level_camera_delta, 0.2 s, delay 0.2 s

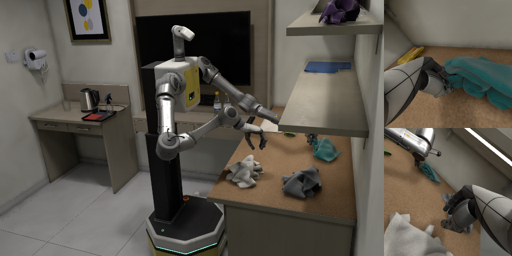R 281 734 1571, 17 99 0, 98 -17 -4, 22, tips 15 32 134, 25 70 135, 7 70 136, -11 70 131. L 642 845 1821, 11 99 -12, -83 3 -56, 4, tips 18 -47 134, 24 -71 135, 6 -63 137, -11 -60 132. Base. Camera 887, -2 36 93, 100 7 0

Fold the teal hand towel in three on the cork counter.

R500500500500500500499t500501500i500501500m500501500 L493495501501503500497t501486495i499507498m500508496r500500500 B500500500
